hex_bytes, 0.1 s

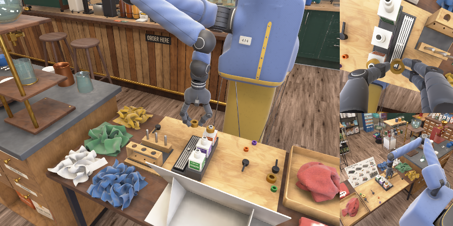R 107 632 867, -2 100 -1, -98 -2 19, 27, tips 0 -25 176, 15 25 178, -15 24 178. Base. Camera 803, -1 56 83, 100 1 0

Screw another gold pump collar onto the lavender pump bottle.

8BD79F7BD8187FD62CEAE800800800800800800800800800800800800
